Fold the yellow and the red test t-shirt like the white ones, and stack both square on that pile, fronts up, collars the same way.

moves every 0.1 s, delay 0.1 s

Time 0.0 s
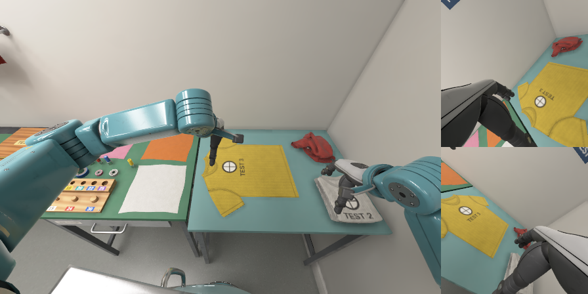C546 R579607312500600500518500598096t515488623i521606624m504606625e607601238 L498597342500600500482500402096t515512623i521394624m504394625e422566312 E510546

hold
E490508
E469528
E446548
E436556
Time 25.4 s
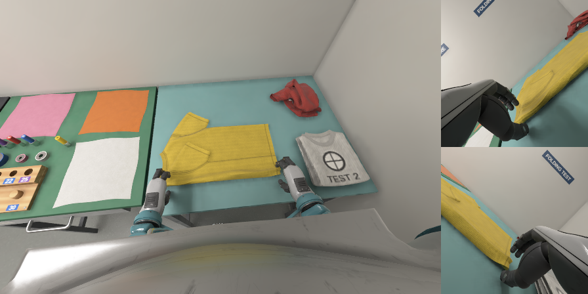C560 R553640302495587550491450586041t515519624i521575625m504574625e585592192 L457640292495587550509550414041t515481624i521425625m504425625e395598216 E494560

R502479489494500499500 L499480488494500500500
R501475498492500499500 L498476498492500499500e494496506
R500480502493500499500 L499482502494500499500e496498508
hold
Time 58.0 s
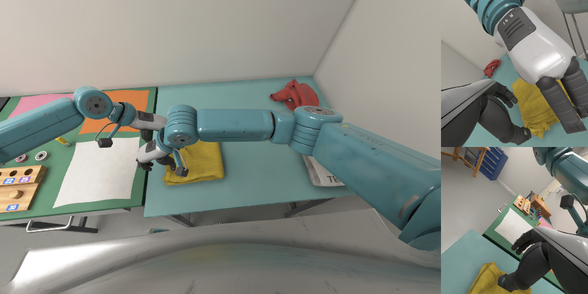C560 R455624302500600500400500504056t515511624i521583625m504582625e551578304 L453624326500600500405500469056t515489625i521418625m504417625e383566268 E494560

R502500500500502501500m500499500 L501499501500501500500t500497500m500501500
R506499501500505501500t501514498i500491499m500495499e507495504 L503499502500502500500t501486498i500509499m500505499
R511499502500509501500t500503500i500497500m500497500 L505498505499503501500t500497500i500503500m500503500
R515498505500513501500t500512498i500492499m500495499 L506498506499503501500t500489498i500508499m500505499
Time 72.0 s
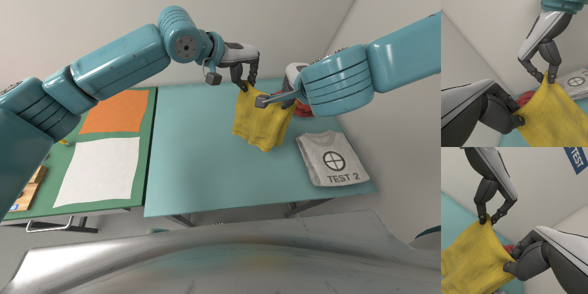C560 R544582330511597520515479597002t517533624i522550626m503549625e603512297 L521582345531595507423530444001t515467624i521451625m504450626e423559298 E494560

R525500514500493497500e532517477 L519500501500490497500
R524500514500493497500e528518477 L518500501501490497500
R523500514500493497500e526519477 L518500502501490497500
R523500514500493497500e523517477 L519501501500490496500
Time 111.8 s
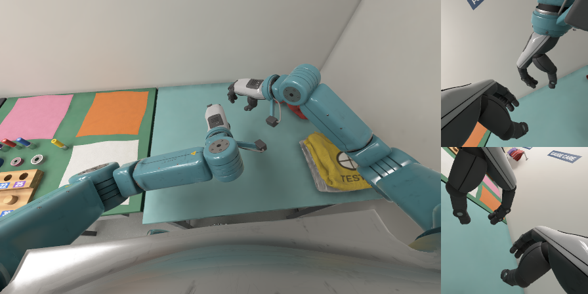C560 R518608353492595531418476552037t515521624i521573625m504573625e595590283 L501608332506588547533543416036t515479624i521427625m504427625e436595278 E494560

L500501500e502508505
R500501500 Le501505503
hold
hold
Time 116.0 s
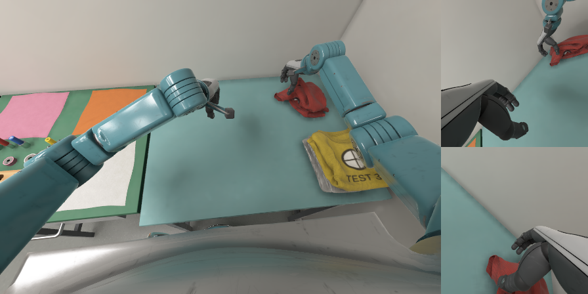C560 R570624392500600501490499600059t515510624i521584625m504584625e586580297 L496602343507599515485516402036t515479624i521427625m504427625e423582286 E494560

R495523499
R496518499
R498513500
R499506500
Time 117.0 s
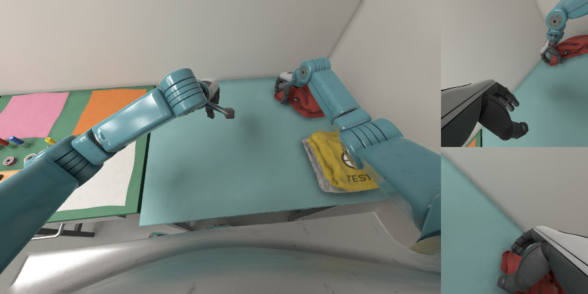C560 R567635392500600500490500600059t515510624i521584625m504584625e582583297 L496602343507599515485516402036t515479624i521427625m504427625e423582286 E494560

R500504500
R500504500
R500504500
R500503500
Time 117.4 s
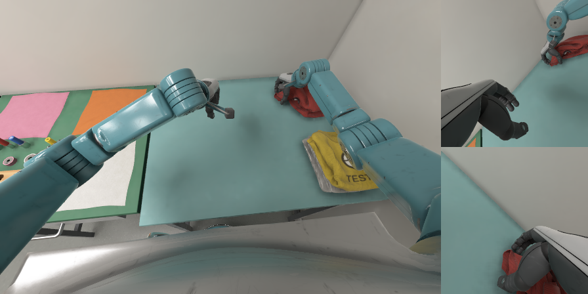C560 R567636392500600500490500600059t515510624i521584625m504584625e582583297 L496602343507599515485516402036t515479624i521427625m504427625e423582286 E494560

R500502500
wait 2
Rt500507500i500494500m500495500
hold
R500502499i500494500
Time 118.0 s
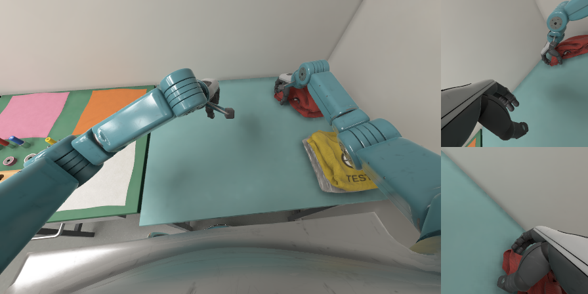C560 R567637392500600500490500600058t515510624i521583625m504583625e582583297 L496602343507599515485516402036t515479624i521427625m504427625e423582286 E494560

Rt500505500i500495500m500495500
Ri500495500m500495500
R500502500t500504500
Rt500504500i500496500m500496500
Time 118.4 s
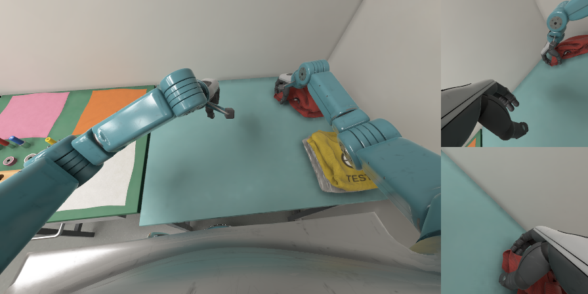C560 R567637392500600500490500600046t515515624i521576625m504577625e582583297 L496602343507599515485516402036t515479624i521427625m504427625e423582286 E494560

Rt500505500i500496500m500496500
Ri500496500m500496500
Rt500505500i500496500m500496500
Rt500505500i500496500m500496500
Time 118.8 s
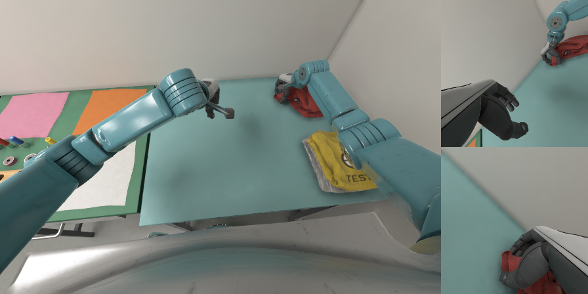C560 R567637392500600500490500600040t515517624i521571625m504572625e582583297 L496602343507599515485516402036t515479624i521427625m504427625e423582286 E494560

Rt500505500i500496500m500496500
Rt500506500i500496500m500496500
Ri500496500m500496500
Rt500506499i500496500m500496500
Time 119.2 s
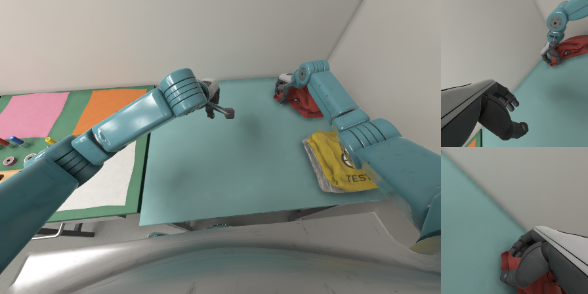C560 R567637392500600500490500600032t515519625i521566625m504567625e582583297 L496602343507599515485516402036t515479624i521427625m504427625e423582286 E494560

R500502500t500507499i500496500m500495500
Ri500496500m500495500
Rt501505500i500496500m500495500
Rt501504500i500496500m500495500
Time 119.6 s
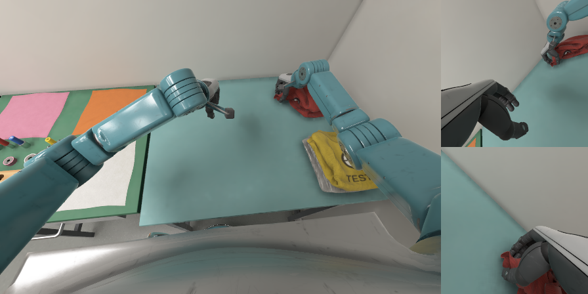C560 R567637392500600500490500600021t515525624i521561625m504562625e582583297 L496602343507599515485516402036t515479624i521427625m504427625e423582286 E494560

Rt500504500i500496500m500495500
Rt500505500i500496500m500495500
Rt500505500i500495500m500495500
Rt500505500i500495500m500495500
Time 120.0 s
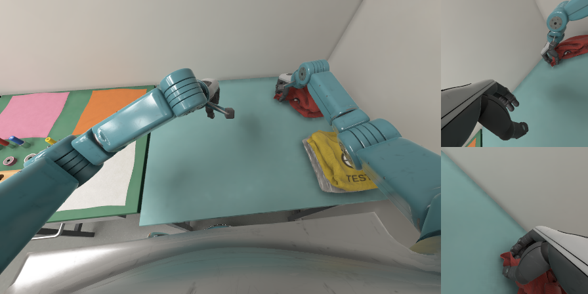C560 R567637392500600500490500600013t515528624i521557625m504556625e582583297 L496602343507599515485516402036t515479624i521427625m504427625e423582286 E494560

Rt500506500i500495500m500495500
Rt500506500i500495500m500494500
Rt500507500i500494499m500494500
R501502500t500508499
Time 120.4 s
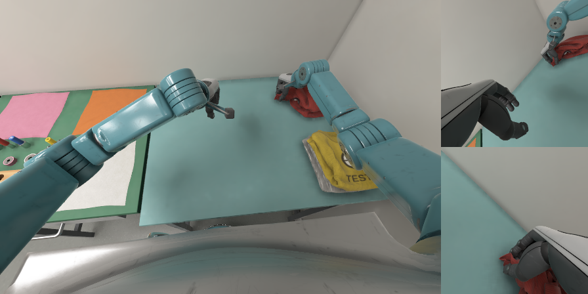C560 R567637392500600500490500600005t515531625i522552626m504551626e582583297 L496602343507599515485516402036t515479624i521427625m504427625e423582286 E494560

R501502500t501511497i499494498m500496498
Rt503527490i497484493m501490495
Rt505540481i496475487m501486491
Rt506544477i495473485m501484490
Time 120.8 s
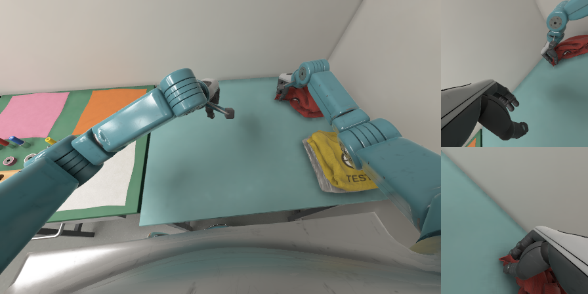C560 R567637392500600500490500600002t515532625i523548625m504549627e582583297 L496602343507599515485516402036t515479624i521427625m504427625e423582286 E494560

Ri495475486
Ri496475485
Rt506544477i496474485
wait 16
R501497499501500500500 L500500500500501500500
R501491499502500500500 L499500499500502501500
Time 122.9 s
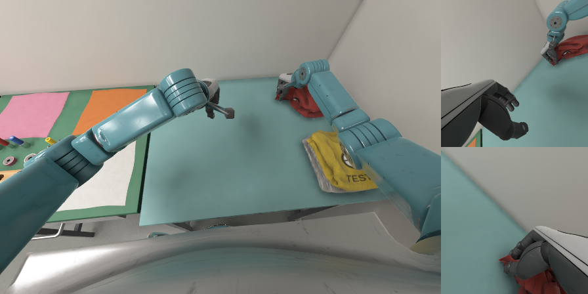C560 R567636392500600500490500600001t514533625i521548625m505550627e582583297 L496602343507599515485516402036t515479624i521427625m504427625e423582286 E494560

R502481500503500500500m501483490 L498501498500503501500
R503474500503500501500 L497501498501503501500
R503470499504500501500 L496501498501503501500
R502467499505500501500 L495501497501504501500
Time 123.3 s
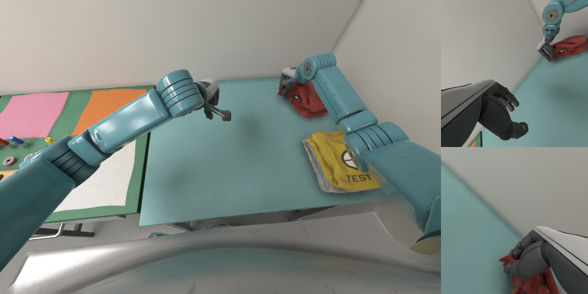C560 R568628392500600505490495599001t514533625i521548625m503550627e585583295 L495603342507599516480517403036t515479624i521427625m504427625e422582286 E494560

R501466499506500501500 L494502496501504501500
R501465499506500501500 L493502497502504500500
R500466498506500501500 L493502497502504500500
R500466498507500500500 L493502496501505500500
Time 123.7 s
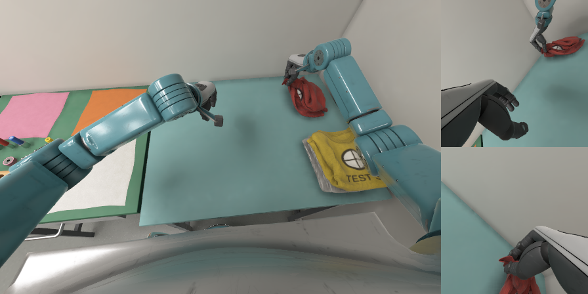C560 R569614392499599513490487599001t514533625i521548625m503550627e590583293 L492603341507598517475518405036t515479624i521427625m504427625e418583284 E494560

R499466498507500500500 L492503496501505500500
R497465498508500501500 L491503496502505500500
R495466497508500501500 L490503496503505500500
R493467495508500501500 L490503496503505499500
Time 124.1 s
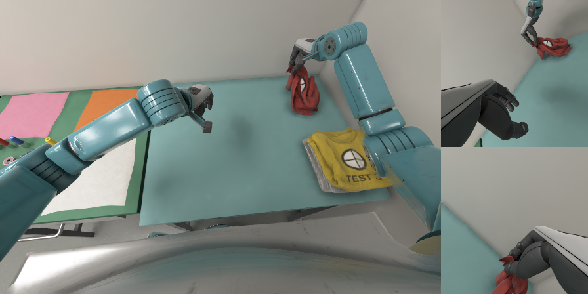C560 R568600391498597524491476597001t514533625i521548625m503550627e594582292 L489604339508598519468521408036t515479624i521427625m504427625e412583281 E494560

R491467495509500501500 L489504495502505499500
R489468494509500501500 L489505495502505499500
R488469493509500501500 L488505495503505499500
R487470493509500501500 L488505495503505500500
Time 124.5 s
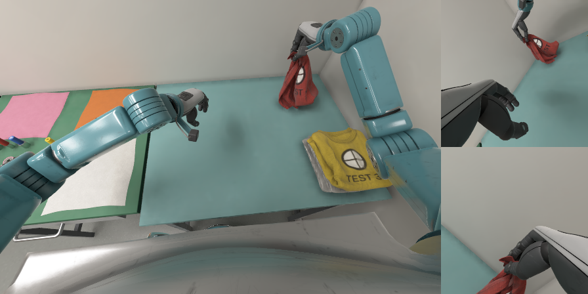C560 R564586389496593536491464593001t514533625i521548625m503550627e595582291 L484606337511597522462525411036t515479624i521427625m504427625e405583277 E494560

R486470493509500501500 L488505495503506500500
R486470493509500501500 L488505495503506499500
R485470492509500501500 L488505495503505499500
R484471491510500501500 L488505495503505499500
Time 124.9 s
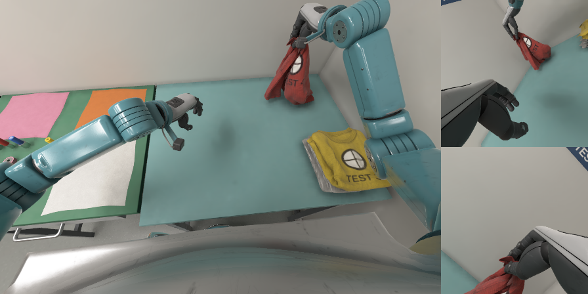C560 R558573387495588548492452587001t514533625i521548625m503550627e594583291 L479608335513596526455529416036t515479624i521427625m504427625e398583271 E494560

R483472491509500501500 L488505495503505498500
R483473491509500501500 L488505495503505498500
R482473490509500500500e494498505 L488504495504505498500
R480474489509500500500e493498505 L489504495504505498500
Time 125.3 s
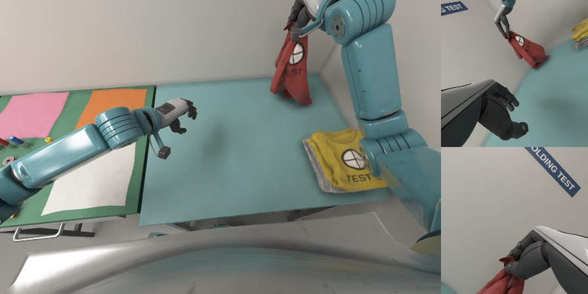C560 R551561384494580559493441580001t513534625i521548625m503550627e592583292 L475610334517594529450534421036t515479624i521427625m504427625e392581265 E494560

R479475488508500501500 L489505495503505497500
R478476488508500501500 L488505495503504497500
R478477488508500501500 L488506495503504497500
R478478487508500501500t507543478 L489505496504504497500
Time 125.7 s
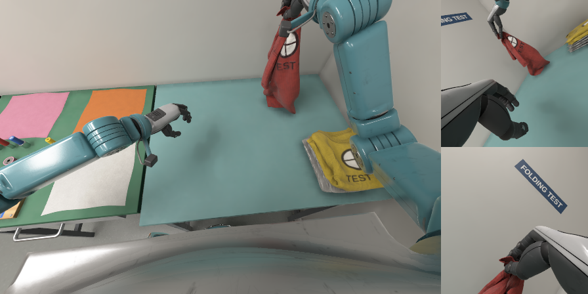C560 R542550379494573568493431572001t513534625i521548625m503550627e588583294 L470612331523592533446540426036t515479624i521427625m504427625e386579258 E494560

R478481487507500501500 L490505496504504497500
R480483489506500500500 L491504496503503497500
R484487491504500500500 L492503497502503497500
R489491494503500500500 L494502498
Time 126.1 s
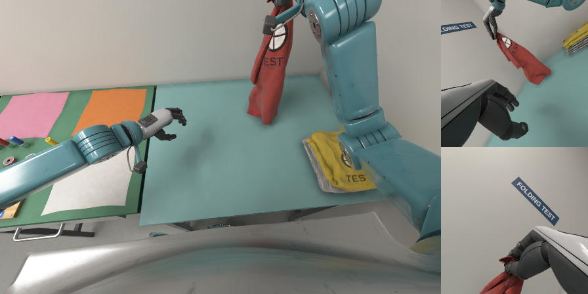C560 R534543374493566575494425566000t513534625i521548625m503551627e582583297 L466613330529589536444546431036t515479624i521427625m504427625e381577253 E494560

R494495497502500500500 L497501499501501499500
R498499499
hold
hold
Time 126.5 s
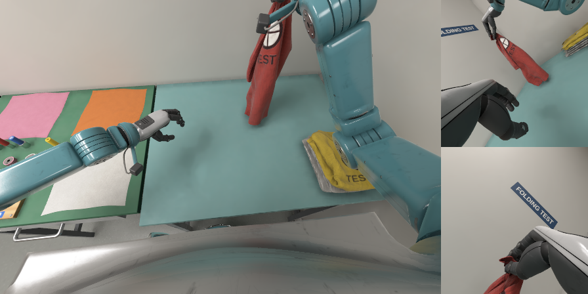C560 R531541373493564576494423564000t513534625i521548625m503551627e579583298 L465614330531588536444547432036t515479624i521427625m504427625e380576251 E494560

hold
hold
R500498500 L501499500
R500494500e497497499 L501495500e501495500
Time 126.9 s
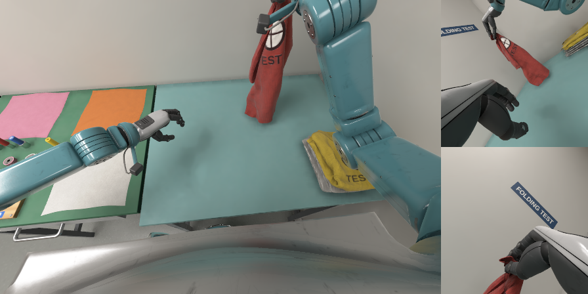C560 R531541373493564576494423564000t513534625i521548625m503551627e579583298 L465614330530588536444547432036t515479624i521427625m504427625e380576251 E494560

R500489499e493493496 L500489500e502491498
R500483498e491489494 L500483500e503486496
R500478499e491484494 L500479499e503483496
R500474500e491479496 L500474500e502479496
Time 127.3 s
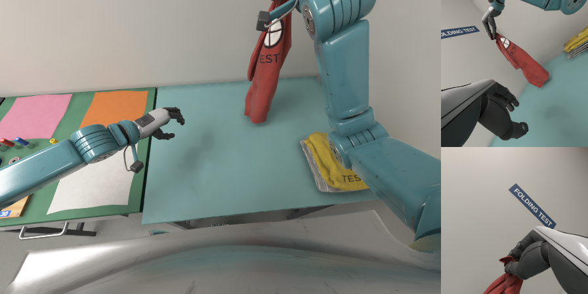C560 R531540375493564576494423564000t513534625i521548625m503551627e577585299 L465613331530588536444547432036t515479624i521427625m504427625e380578252 E494560

R500472500e491477497 L500472500e502478497
R500475500e493478496 L500475500e502478497
R500476500501500500500e495479495 L500476500e502478498
R500478500e496479495 L500477500e502479498
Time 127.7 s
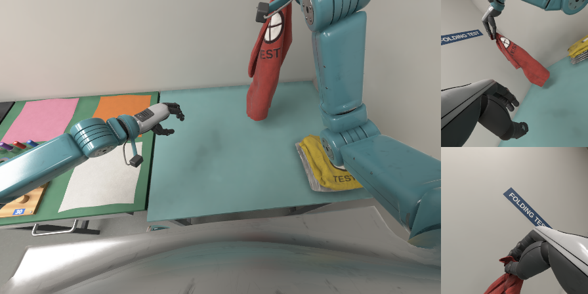C560 R531539378493564576494423564000t513534625i521548625m503551627e573585300 L465612334530588536444547432036t515479624i521427625m504427625e381578254 E494560

R500479500e496480495 L500479500e502480497
R500479500e496479496 L500480500e502480497
R500478500e496479496 L500479500e502479498
R500479500e496479496 L500479500e502479498
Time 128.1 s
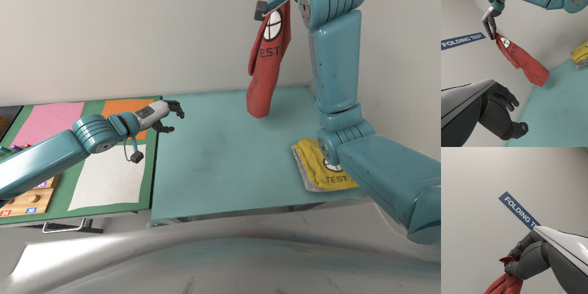C560 R531538380493564577494423563000t513534625i521548625m503551627e571586301 L464612337530588536444547432036t515479624i521427625m504427625e382579255 E494560

R500480500e496479496 L500480500e502479498
R500479500e496479496 L500479500e502479498
R500478500e495478497 L500477500e502479498
R500479500e496479497 L500478500e502479498
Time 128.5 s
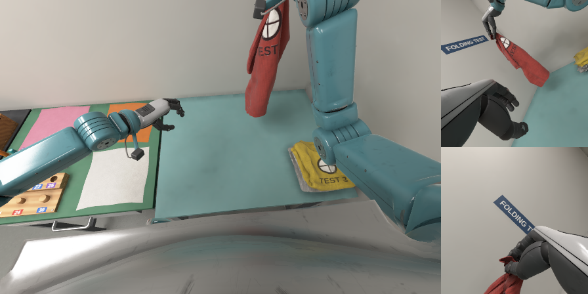C560 R530539382493564577494423563000t513534625i521548625m503551627e569586301 L464612339530588536444547432036t515479624i521427625m504427625e382579256 E494560

R500479500e496479497 L500479500e502479498
R500479500e495479497 L500479500e502479498
R500478500e494479497 L500479500e502480498
R500479500499500500500e494479497 L500480500e502481498
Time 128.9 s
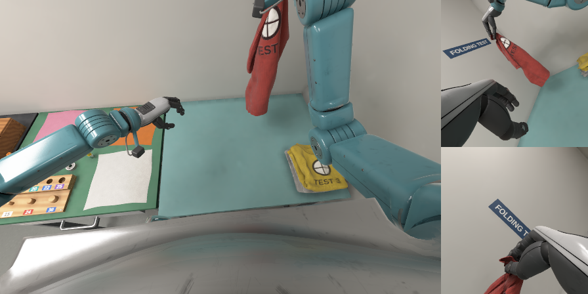C560 R530539384493564577494423563000t513534625i521548625m503551627e567586301 L464612340530588536444547432036t515479624i521427625m504427625e383580257 E494560

R500483501e495481496 L500483500e503482498
R500488501e495486494 L500487500e503485498
Re495494495 Le502493498
hold
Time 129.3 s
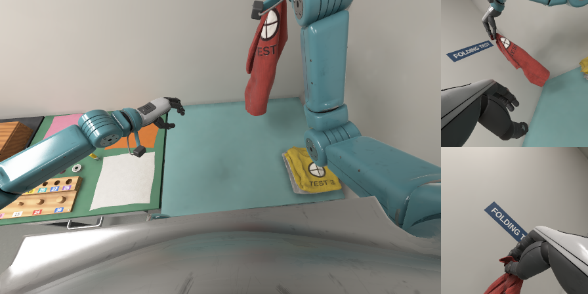C560 R530541385493564576494423564000t513534625i521548625m503551627e565587301 L464614342530588536444547432036t515479624i521427625m504427625e384580258 E494560

hold
hold
hold
hold
L500499500
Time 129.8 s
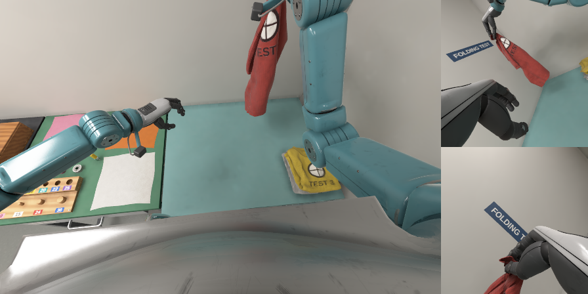C560 R530541385493564576494424564000t513534625i521548625m503551627e564587300 L464614341530588536444547432036t515479624i521427625m504427625e384580257 E494560

E499494
E495475
E489449
E485432
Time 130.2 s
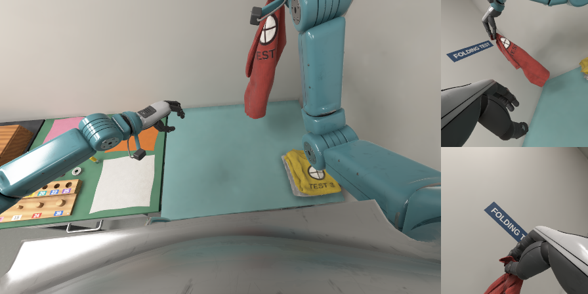C560 R530542385493564576494424564000t513534625i521548625m503551627e564587300 L464614341530588536444547432036t515479624i521427625m504427625e384580257 E494559

E486436
E490458
hold
hold
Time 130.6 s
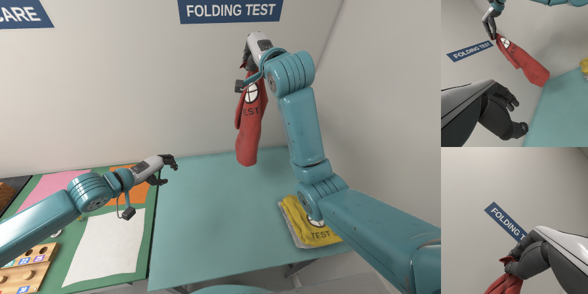C544 R520546384488564576490423564000t513534625i521548625m503551627e560592301 L457619336528588538448547429036t515479624i521427625m504427625e383585247 E490543

hold
hold
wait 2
L501495503499499498500
L501490506498499496500
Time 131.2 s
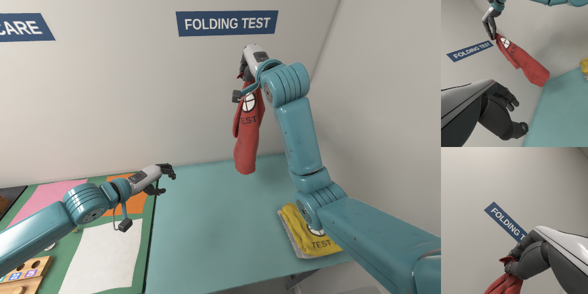C542 R519547384487564575489423563000t513534625i521548625m503551627e559593301 L456620335528588538449547428036t515479624i521427625m504427625e383586246 E490542

L503485510498498493500
L504481513497497490500
L506477515496496488500
L508474517495495487500
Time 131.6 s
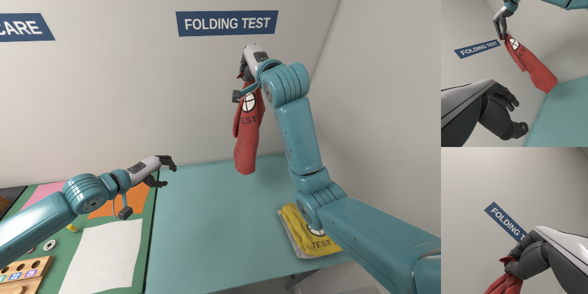C542 R519547384487564575489423563000t513534625i521548625m503551627e559593301 L458613340537586536457550424036t515479624i521427625m504427625e383585249 E490542

L510474518495495487500
L511474519495495487500
L512475519495496487500
L513476520494496487500
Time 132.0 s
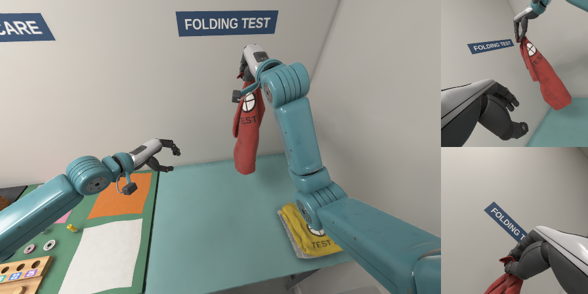C542 R519547384487564575489423563000t513534625i521548625m503551627e559593301 L463602347550580533472550418036t515479624i521427625m504427625e387585255 E490542

L515477520494496487500
L516477520494496487500
L517478520493496487500
L518478521493496488500
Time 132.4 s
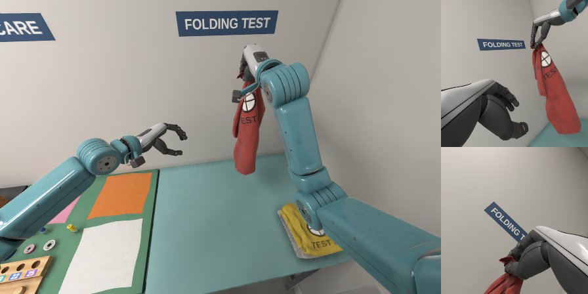C542 R519547384487564575489423563000t513534625i521548625m503551627e559593301 L469592355563573528486546413036t515479624i521427625m504427625e393586263 E490542

L520480521492496488500
L522481521492496489500
L523482520492497489500
L524483520493497490500
